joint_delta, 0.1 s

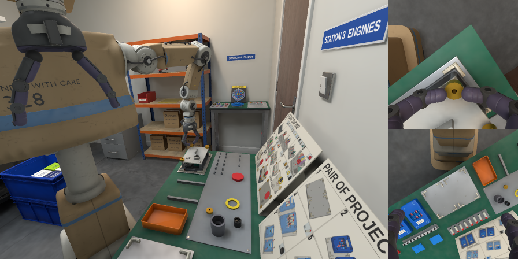R joints 133 -10 -91 85 -84 43 98, 284 10 1228, 0 0 -100, 0 100 0, 126, tips 0 -74 146, 0 74 147. L joints -8 98 -107 109 25 -9 -8, -65 555 848, 0 0 -100, 3 100 0, 17, tips 0 18 130, 0 -15 131. Torso joints 607. Base. Camera 674 -28 1287, -72 60 -34, 66 75 -7

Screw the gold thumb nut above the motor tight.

L481500514500505500231485t500493496i500513493 B500500500
